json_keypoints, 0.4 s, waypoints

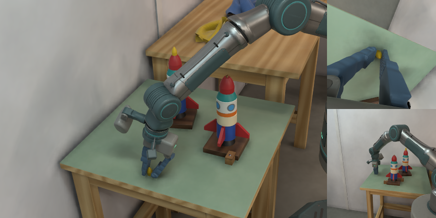R 611 473 12, 26 0 -97, 97 0 26, 15. Base. Camera 151 1320 823, 36 -77 -54, -92 -38 -7
{"arm": {"points": [580.4, 473.1, 127.5, 594.7, 473.1, 7.1, 628.2, 473.3, 16.1]}, "base": [0.0, 0.0, 0.000]}

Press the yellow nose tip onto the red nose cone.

{"arm": {"points": [578.0, 472.9, 143.6, 595.0, 472.7, 23.9, 622.8, 472.8, 31.3]}, "base": [0.1, -0.1, 0.000]}
